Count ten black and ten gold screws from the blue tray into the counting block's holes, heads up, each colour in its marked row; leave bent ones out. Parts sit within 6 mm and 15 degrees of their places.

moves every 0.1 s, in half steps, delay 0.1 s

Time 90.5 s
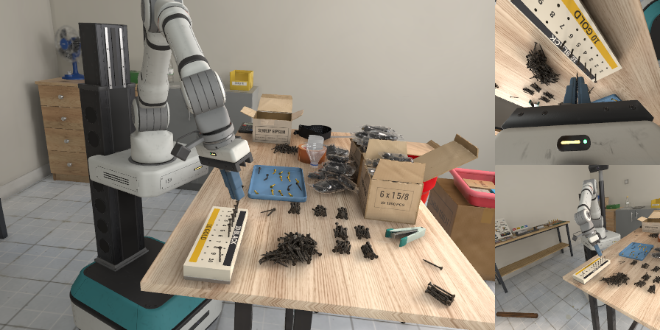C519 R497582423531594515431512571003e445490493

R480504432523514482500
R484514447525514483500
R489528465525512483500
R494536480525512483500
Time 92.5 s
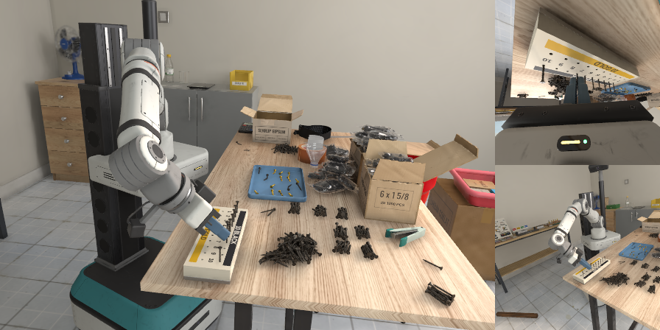C519 R493594406556574537446499584003e439517468

R500510500
R500508500
hold
hold
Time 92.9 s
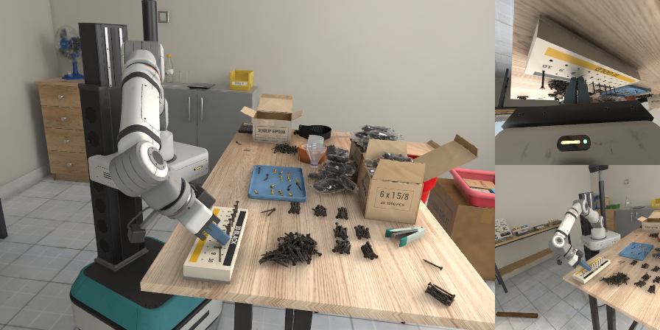C519 R493596406556574537446499584003e439518468

hold
R500498500500500500510
hold
hold
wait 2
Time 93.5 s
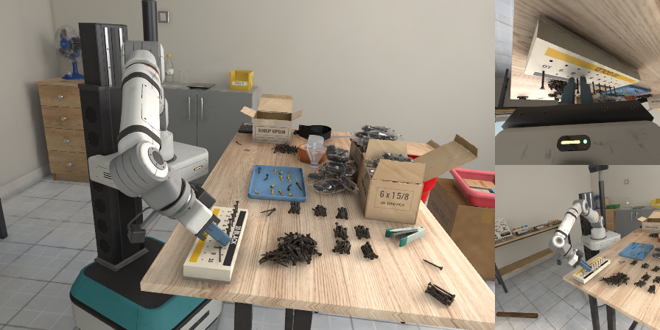C519 R493596406556574537446499584013e440518468

hold
R496492498497500501500
R492478494494498504500
R485462494489494506500
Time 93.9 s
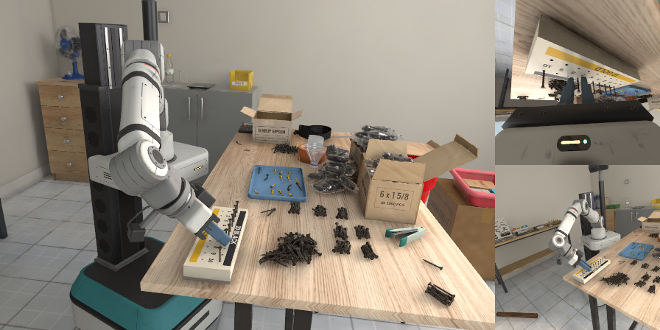C519 R492595405556575536446500584013e439518468

R482452496483490510500
R484454512478488515500
R494464534478488516500
R506482561477488514500
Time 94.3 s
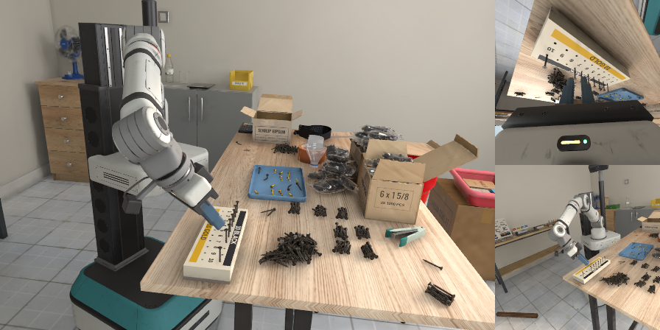C519 R489587406547583530440506580013e439510473

R514494583477486514500
R518502598476486516500
R522506605478488516500
R521506607478488515500
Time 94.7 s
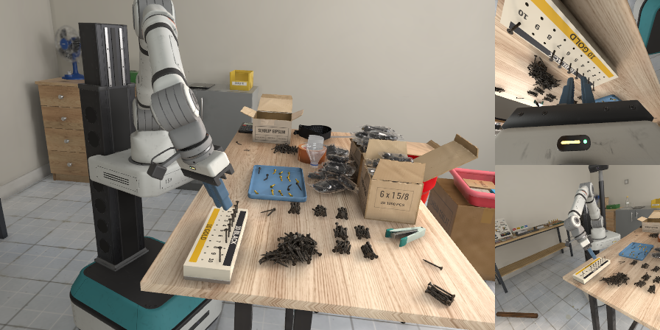C519 R492586424536591519432512572013e442493488

R521506607478488515500
R523506608478488515500
R523506608478488515500
R523506608478486516500
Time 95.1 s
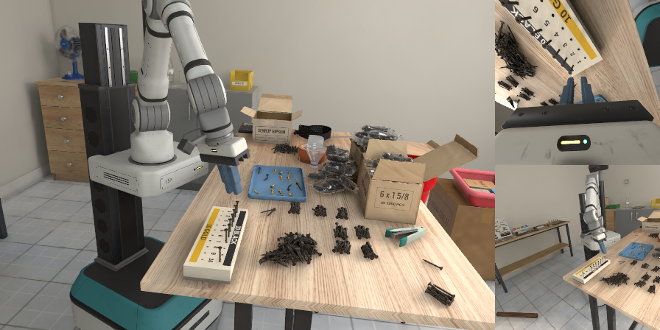C519 R496587446526596506425516564013e444480507

R520506609478486516500
R522506610477488514500
R521506607477488514500
R523506608478488515500
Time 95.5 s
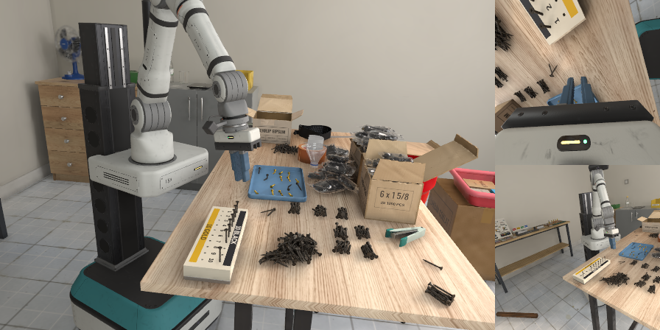C519 R500589469516598491418518554013e444472525

R523506608478488515500
R523506608478488515500
R523506608476488516500
R523506608476488516500
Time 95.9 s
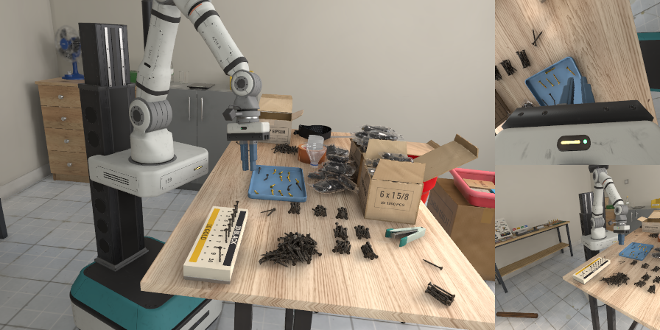C519 R505590491507597476411517543013e443469538

R523504608477488514500
R523506608479488513500
R523508606478488515500
R522508604478488515500
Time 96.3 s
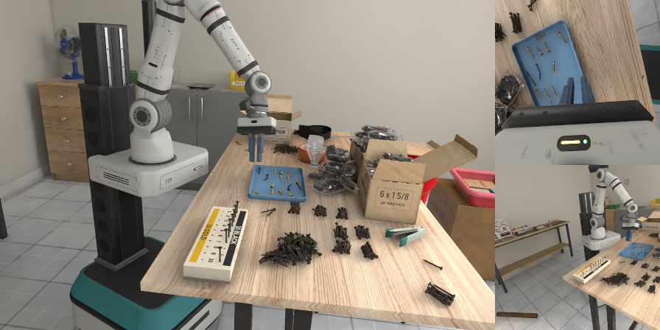C519 R509591514501592461406514532013e446469548

R522506599478488515500
R519506587478488515500
R515506570477488514500
R511508551478488515500
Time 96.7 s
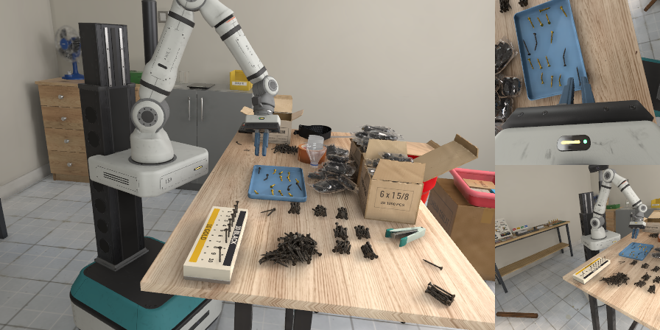C519 R513592533496584446403509521013e455471557

R509512534478488515500
R505516518479490513500
R503514508483492510500
R501510503490494507500
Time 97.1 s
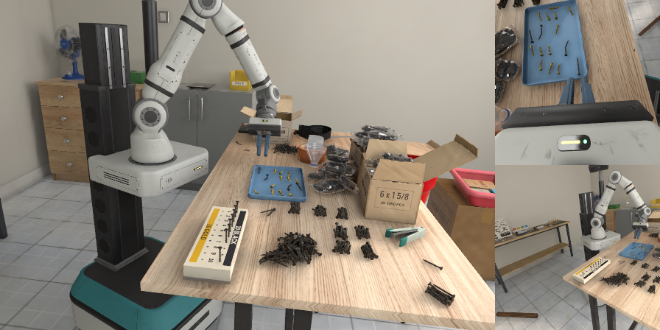C519 R515595539493574433401502513013e465476565

hold
hold
hold
R499502488
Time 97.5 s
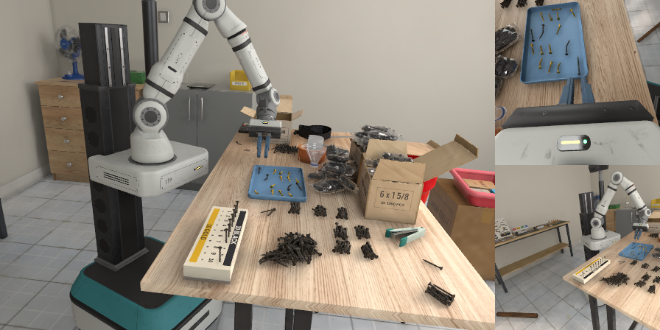C519 R515596539493572431401500511013e467478566

R494508478
R492514464
R492518459498498499500
R494522458
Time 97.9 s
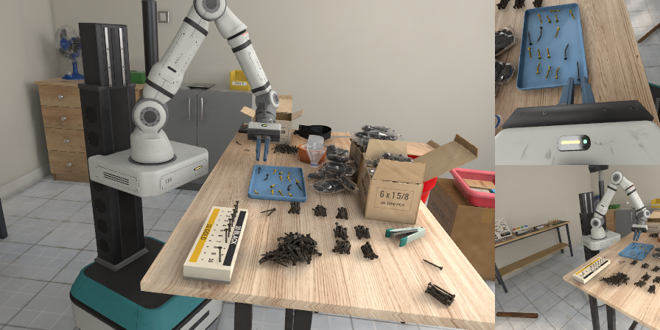C519 R514598534493572431401500511013e468478565

R496522465
R497518477
R497512488
R500508496
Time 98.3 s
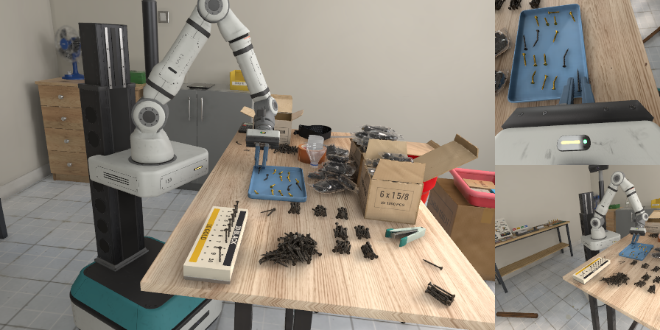C519 R513602528493571430401501510013e471479562

R501504498
hold
hold
R500500500500500500488
hold
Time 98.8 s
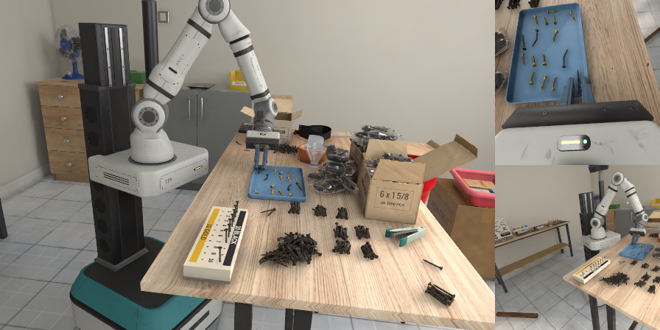C519 R513603527493571430400501510013e472480562

hold
hold
hold
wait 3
R500484500
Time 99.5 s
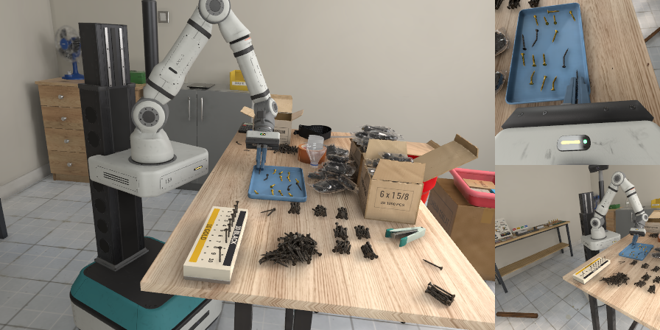C519 R513603527493571430400501510003e472480562

R500464500503502499500
R498444499509504495500
R496434494516508489500
R493436482521512487500
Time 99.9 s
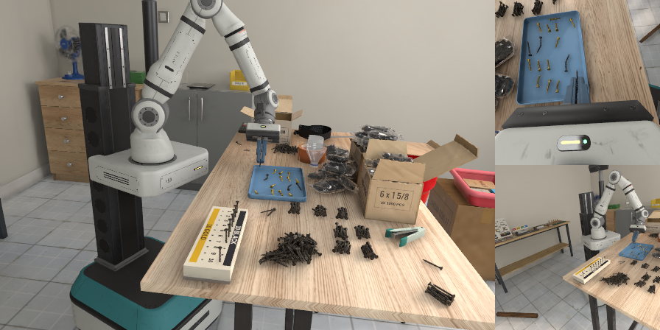C519 R513595527494574433401502512003e466476560

R491446466523512488500
R490464443523512488500
R487476425522512485500
R484486408522514485500
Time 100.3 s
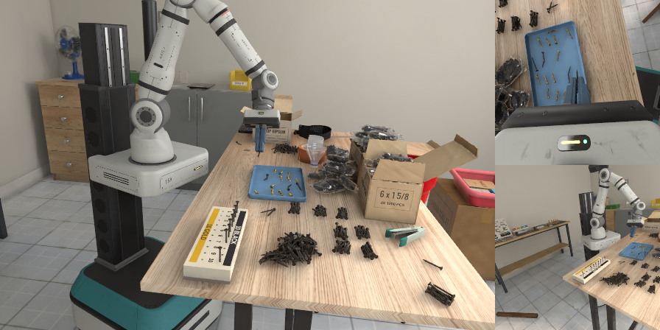C519 R511585519496584447403509521003e450470554

R481492400521512487500
R480494395521512487500
R480492395522512485500
R482492396522512485500
